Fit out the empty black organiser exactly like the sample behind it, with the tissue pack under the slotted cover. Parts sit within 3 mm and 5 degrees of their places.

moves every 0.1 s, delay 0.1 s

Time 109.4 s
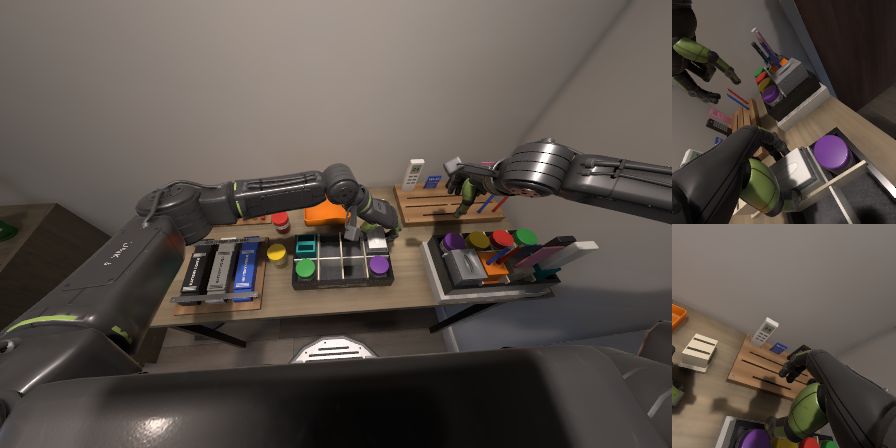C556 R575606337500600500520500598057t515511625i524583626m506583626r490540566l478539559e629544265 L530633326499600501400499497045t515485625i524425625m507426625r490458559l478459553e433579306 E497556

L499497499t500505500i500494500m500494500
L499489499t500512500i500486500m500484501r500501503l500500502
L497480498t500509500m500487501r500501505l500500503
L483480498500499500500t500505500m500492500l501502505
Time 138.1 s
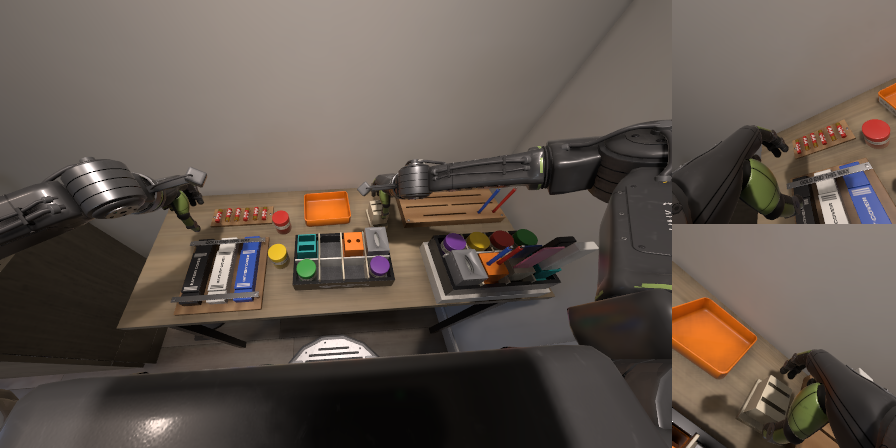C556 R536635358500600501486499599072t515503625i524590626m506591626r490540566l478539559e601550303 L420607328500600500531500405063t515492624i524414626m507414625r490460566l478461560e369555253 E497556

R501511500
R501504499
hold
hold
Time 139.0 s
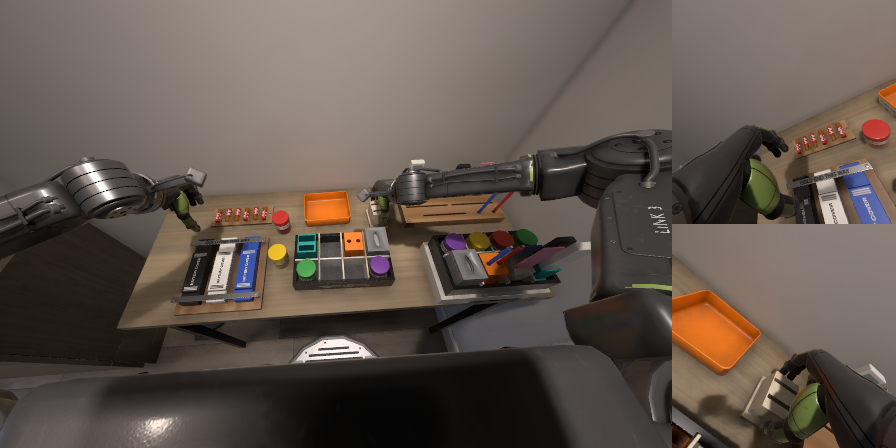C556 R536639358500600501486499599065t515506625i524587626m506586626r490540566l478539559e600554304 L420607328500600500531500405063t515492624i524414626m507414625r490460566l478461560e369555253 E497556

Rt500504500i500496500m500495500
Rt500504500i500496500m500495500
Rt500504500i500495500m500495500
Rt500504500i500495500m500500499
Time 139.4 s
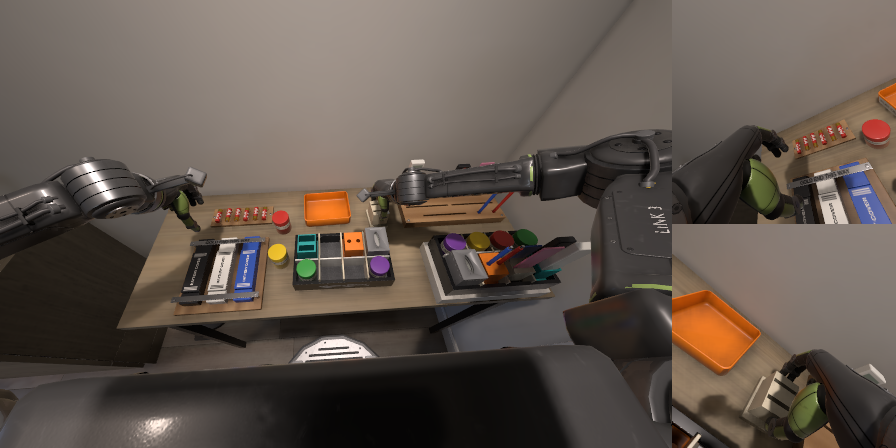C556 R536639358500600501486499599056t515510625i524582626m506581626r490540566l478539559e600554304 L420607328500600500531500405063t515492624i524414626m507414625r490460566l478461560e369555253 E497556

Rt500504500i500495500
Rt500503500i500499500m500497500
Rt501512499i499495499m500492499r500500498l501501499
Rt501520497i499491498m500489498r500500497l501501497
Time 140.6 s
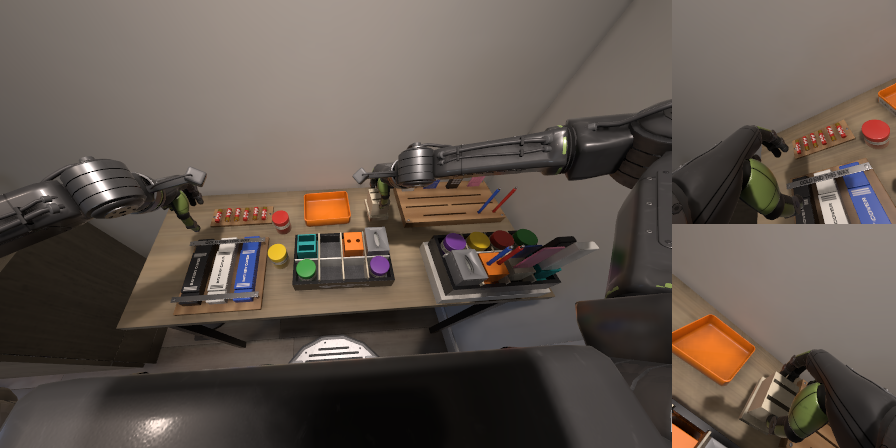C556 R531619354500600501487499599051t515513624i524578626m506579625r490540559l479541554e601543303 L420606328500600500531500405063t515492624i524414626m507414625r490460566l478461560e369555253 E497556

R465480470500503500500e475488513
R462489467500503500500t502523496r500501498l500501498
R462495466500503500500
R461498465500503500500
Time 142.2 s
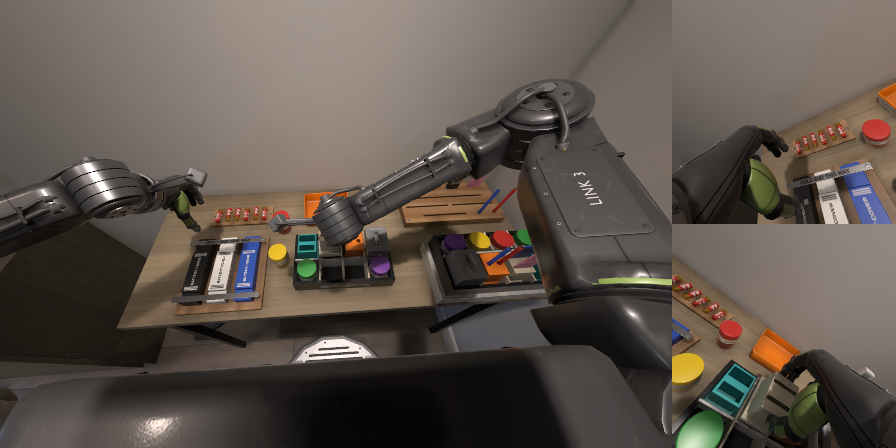C556 R497622326500600501496499600051t515513624i524578626m506579625r489543556l478542551e568545317 L420607328500600500531500405063t515492624i524414626m507414625r490460566l478461560e370555253 E497556

R502502499
R501503499
R500505499
hold
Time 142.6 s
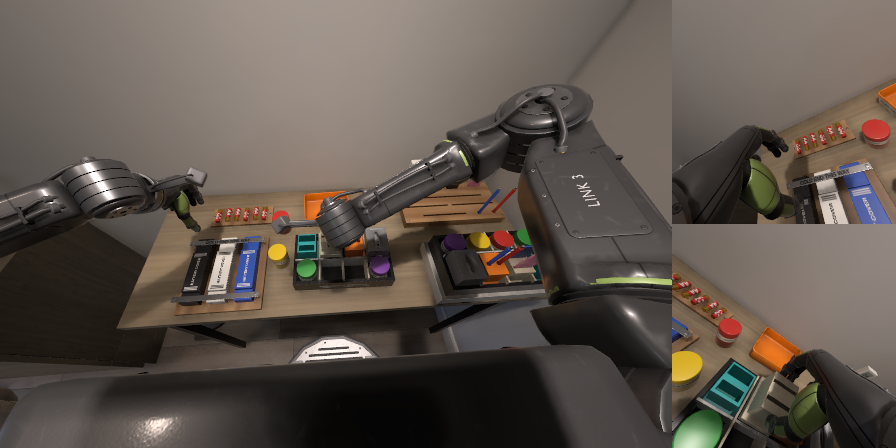C556 R498624327499600501496499600051t515513624i524578626m506579625r489543556l478542551e569546316 L420607328500600500531500405063t515492624i524414626m507414625r490460566l478461560e369555253 E497556

R501500499
hold
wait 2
R501505499
R501511499e497505501
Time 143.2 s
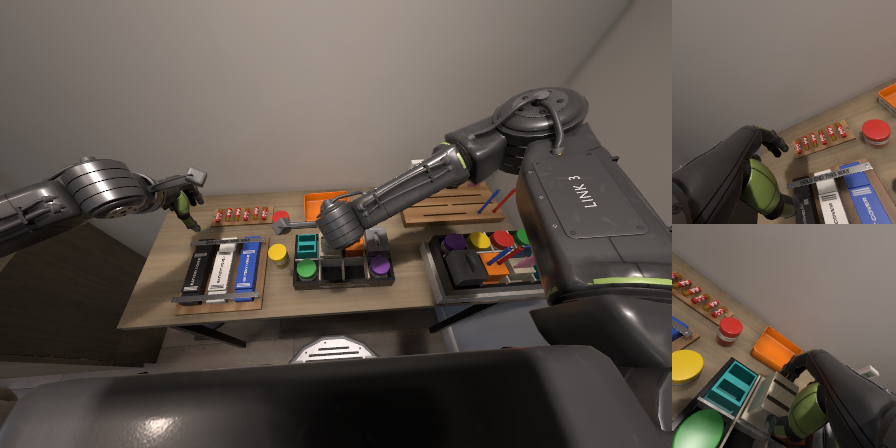C556 R498625327499600501496499600051t515513624i524578626m506579625r489543556l478542551e568547317 L420607328500600500531500405063t515492624i524414626m507414625r490460566l478461560e369555253 E497556

R501517499e494508501
R501520499
R501519499
R501514499
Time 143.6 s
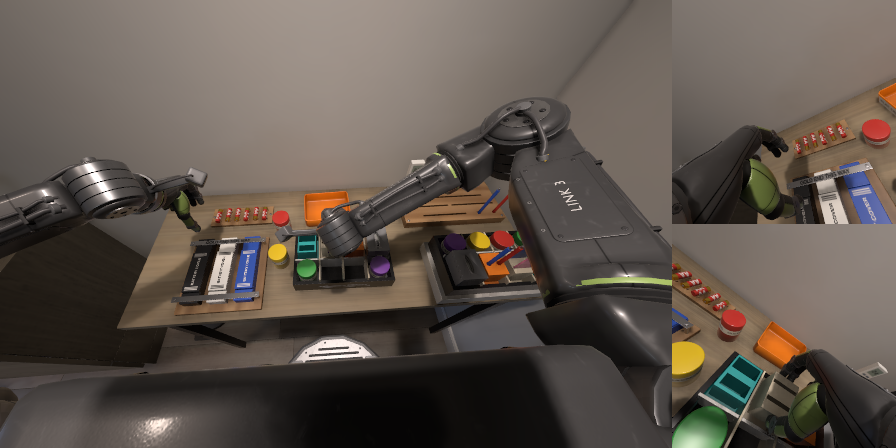C556 R498632327500600501496499600051t515513624i524578626m506579625r489543556l478542551e567551317 L420607328500600500531500405063t515492624i524414626m507414625r490460566l478461560e370555253 E497556

R501507499
R501501499
hold
hold
hold
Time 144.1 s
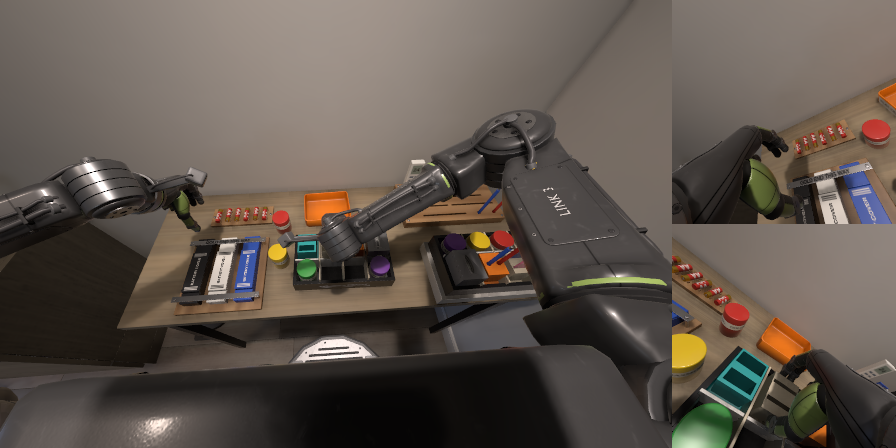C556 R498637327500600501496499600051t515513624i524579626m506579625r489543556l478542551e566555317 L420607328500600500531500405063t515492624i524414626m507414625r490460566l478461560e370555253 E497556

Rt502517498i499491499m499491498
Rt501506500i500497500m500497500
Rt500499500i500501500m500501500
R501497499t499497500i500503500m500503500
R501489499t500495500i500505500m500505500
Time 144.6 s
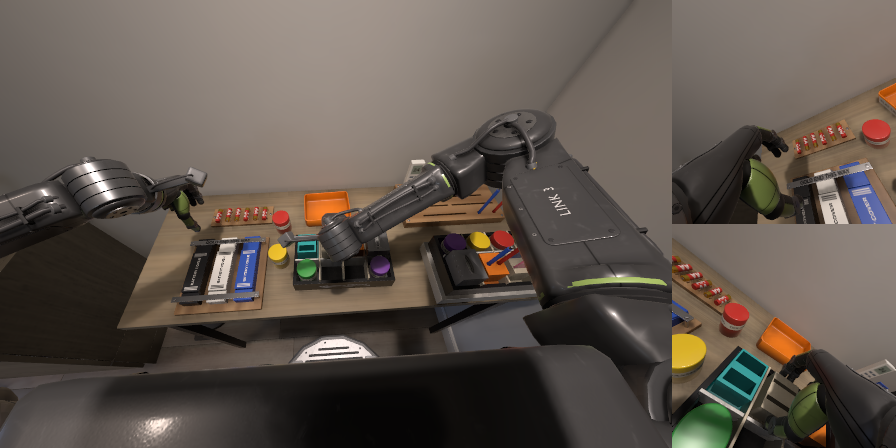C556 R498637327500600501496499600054t516511625i524580626m506580625r489543556l478542551e566555317 L420607328500600500531500405063t515492624i524414626m507414625r490460566l478461560e369555253 E497556

R499481499t499493500i500508500m500508500r500498504l501498503
R490480497t500496500i500506500m500506500r500499504l500499503
R479483496r500498507l500499504e480491502
R467490494500499499500t500501500r500500504l500499502e465496502
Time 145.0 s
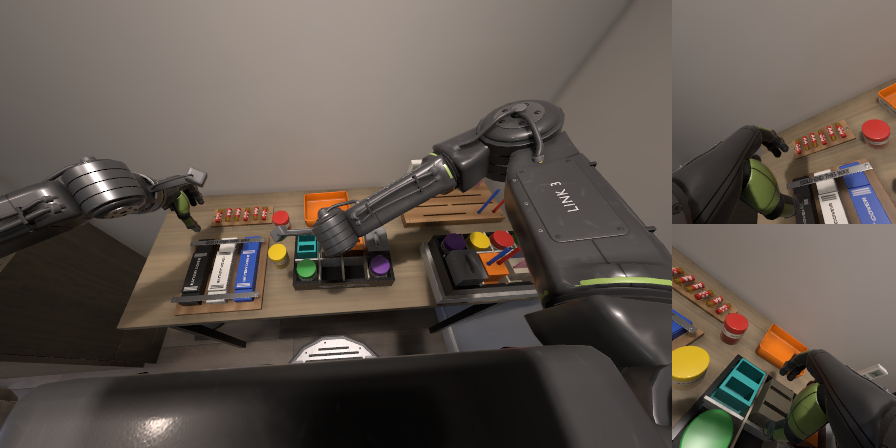C556 R494630326499600501496499600067t515505625i524587626m506587625r490542559l478541554e565551317 L420607328500600500531500405063t515492624i524414626m507414625r490460566l478461560e369555253 E497556

R456495493l501498504e457502501
R453498492r500500502e456510498
R454499492500499500500r500500502l501499504e460522495
R456500492r500500502l501500502e467533493
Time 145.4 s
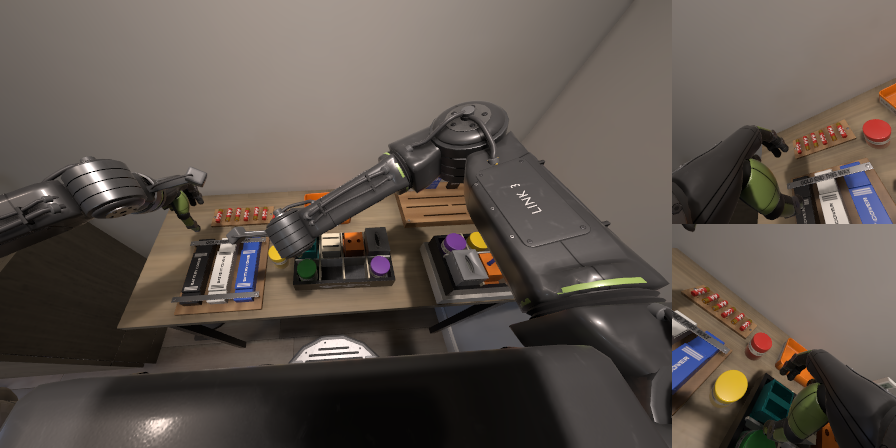C556 R478628324500600501495499600066t515506625i524588626m506588625r490541563l478539557e549552317 L420607328500600500531500405063t515492624i524414626m507414625r490460566l478461560e370555253 E497556

R461502493r500500502e471540490
R476510495e482537490
R491515498r500499501e494530492
R500510499
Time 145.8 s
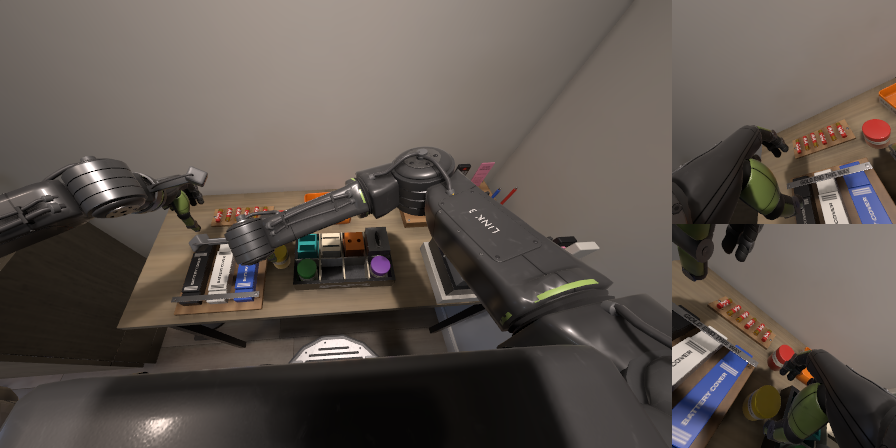C556 R461630321501600501494499600066t515506625i524588626m506588625r490541565l479539559e537567314 L421607328500600500531500405063t515492624i524414626m507414625r490460566l478461560e370555253 E497556

R502503499
hold
hold
R501507498500500500500e500511497
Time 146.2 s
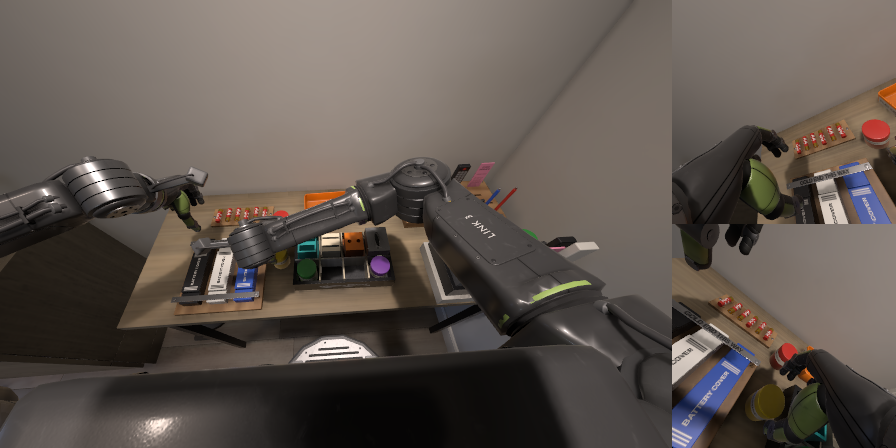C556 R461633321500600501494499600066t515506625i524588626m506588625r490540566l479539559e537571313 L421607328500600500531500405063t515492624i524414626m507414625r490460566l478461560e370555253 E497556

R501514498e500523493
R501515498500501500500e501522493
R501512499e500515494
R501507499
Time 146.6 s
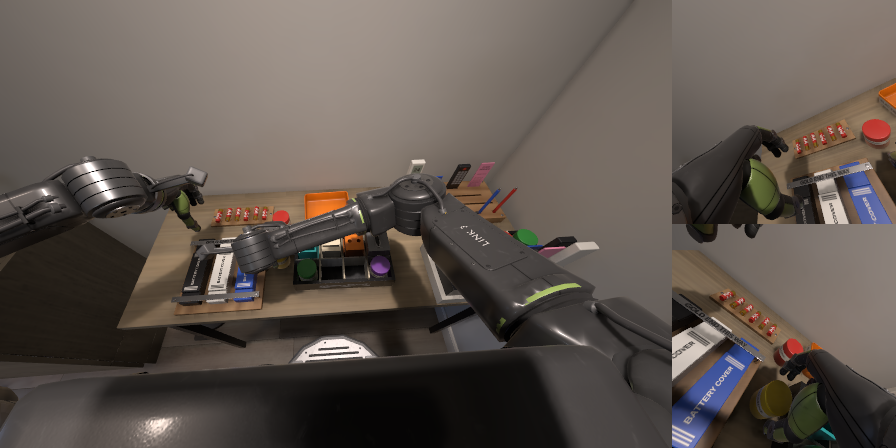C556 R461639321501600501494499600066t515506625i524588626m506588625r490540566l479539559e537578311 L421607328500600500531500405063t515492624i524414626m507414625r490460566l478461560e370555253 E497556

hold
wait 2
Rt500504500i500496500m500495500
hold
Rt500504500i500496500m500495500
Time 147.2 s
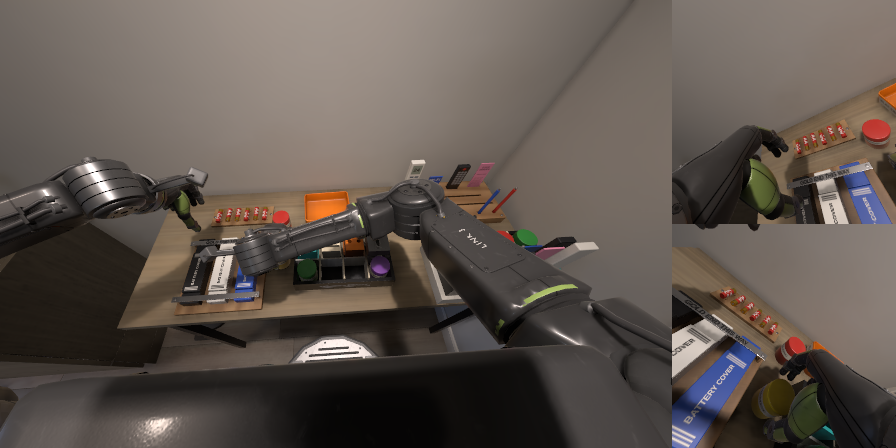C556 R461640321501600501494499600065t515507625i524587626m506587625r490540566l479539559e537580310 L421607328500600500531500405063t515492624i524414626m507414625r490460566l478461560e370555253 E497556

Rt500504500i500496500m500495500
Rt500504500i500496500m500495500
Rt500504500i500495500m500495500
Rt500504500i500495500m500495500
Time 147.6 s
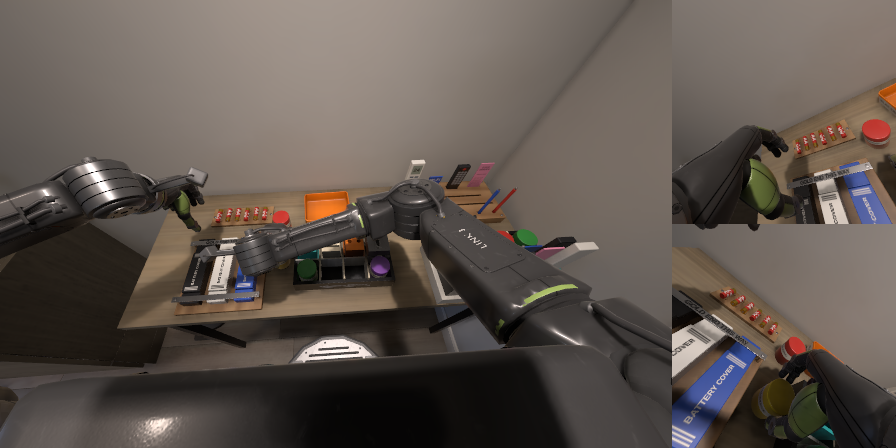C556 R461640321501600501494499600054t515512625i524581626m506580625r490540566l479539559e537580310 L421607328500600500531500405063t515492624i524414626m507414625r490460566l478461560e370555253 E497556

Rt500504500i500495500m500495500
Rt500504500i500494500m500498500
Rt500499500i500494500m500501500
Rt500501500i500499500m500499500
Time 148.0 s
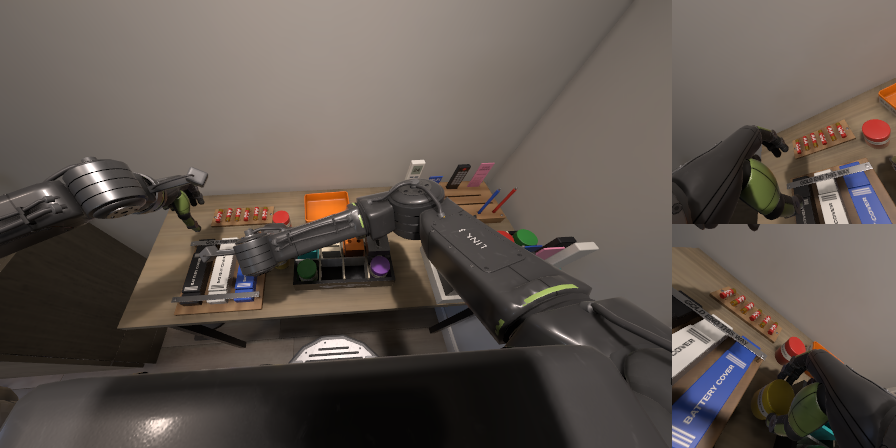C556 R461640321501600501494499600046t515515625i524576626m506576626r490540566l479539559e537580310 L421607328500600500531500405063t515492624i524414626m507414625r490460566l478461560e370555253 E497556

Rt500509499i499497499m500495499r500500499l500500499
Rt501517498i499494499m500492498r500500497l500500498
Rt501519496i499492498m500491497l501500497
R501494499t501518497r500500497e500501500
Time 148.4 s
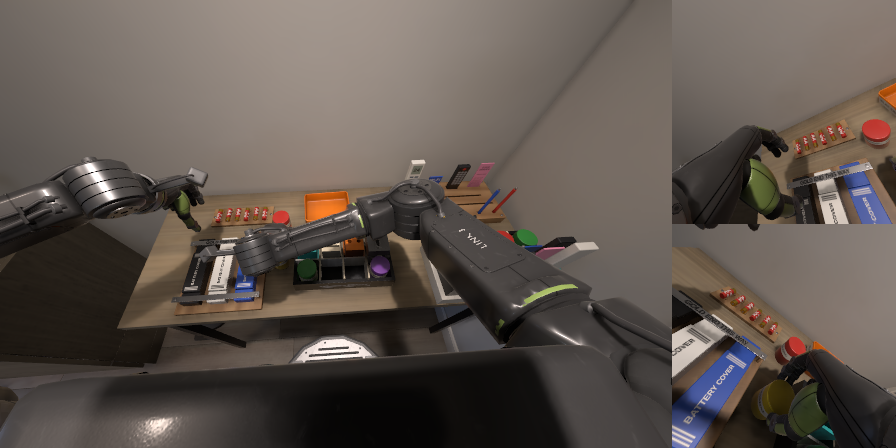C556 R461640321501600501494499600044t515516625i524575626m506575625r490540564l479539558e537580310 L421607328500600500531500405063t515492624i524414626m507414625r490460566l478461560e370555253 E497556

R501485499t501519496i499490498m500490497r500500497l501501497e502504499
R502474499m500490498e503505499
R503464499500499500500r500500497l500500498e503497502
R508458499500496500500t501518497r500501497l500500498e507486507
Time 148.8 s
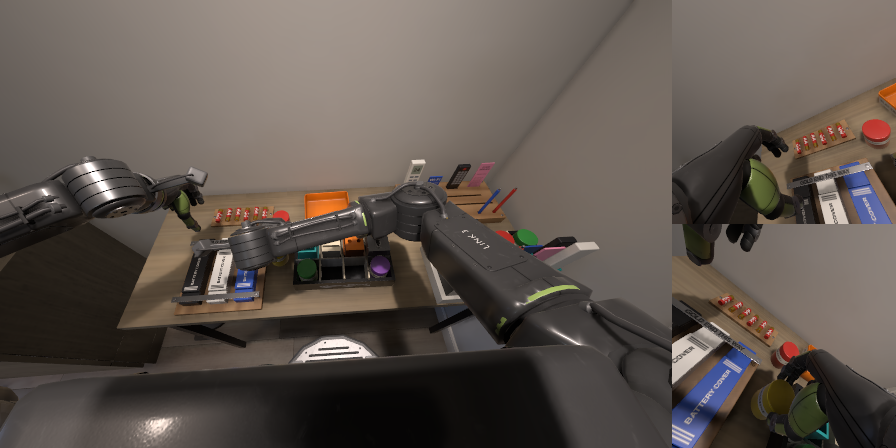C556 R461634321501600501494499600043t515516624i524574625m506575625r490540561l479540555e538581310 L421607328500600500531500405063t515492624i524414626m507414625r490460566l478461560e370555253 E497556

R515454498501493500500e515478511
R523459495501489500500
R529468493500485500500r500501498l500501498
R532481493499483500500
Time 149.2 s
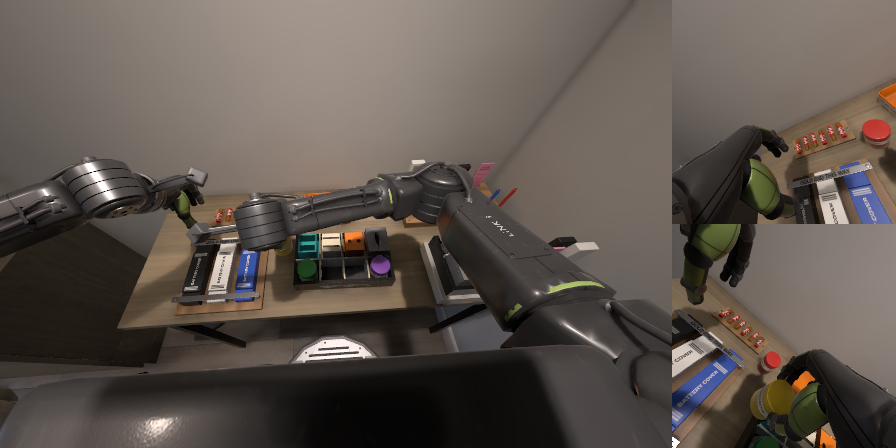C556 R469614319500600502480499598043t515516624i524574625m506575626r490541558l479540553e546574314 L421607328500600500531500405063t515492624i524414626m507414625r490460566l478461560e370555253 E497556

R533490493500482500500
R533496492500482500500t502519497r500501499l500501499
R532500492499483499500
R532503492500483499500
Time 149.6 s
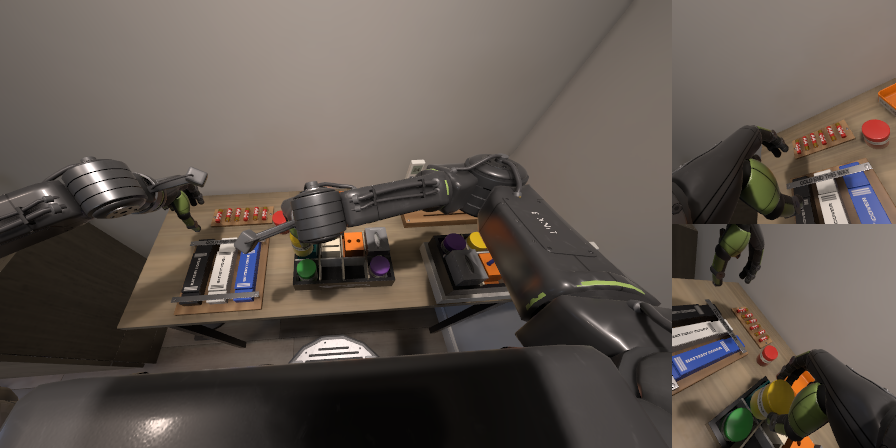C556 R481611317500600501458499591043t515516624i524574625m506575626r490542557l478541551e565571315 L420607328500600500531500405063t515492624i524414626m507414625r490460566l478461560e370555253 E497556

R532505493500482500500
R533506493499482500500
R534506492499483500500
R533507492500483500500
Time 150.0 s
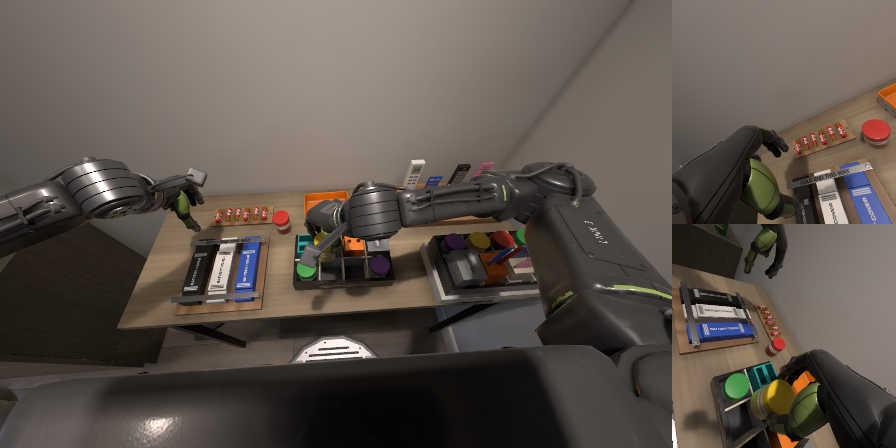C556 R496613313500600501433500574043t516516624i524574625m506575626r490542556l478541551e587570309 L420607328500600500531500405063t515492624i524414626m507414625r490460566l478461560e369555253 E497556

R533507492500482500500
R531507492500483500500
R528508494500484500500
R521511495499488500500
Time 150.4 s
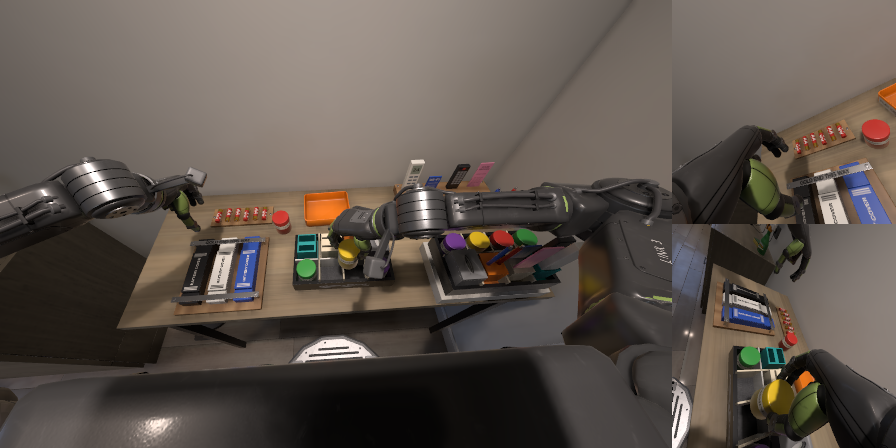C556 R510617310500600501416499554043t516516624i524574625m506575626r490542556l478541551e606568297 L420607328500600500531500405063t515492624i524414626m507414625r490460566l478461560e369555253 E497556

R511514497500494500500
R504512499
R501506499
R501501499
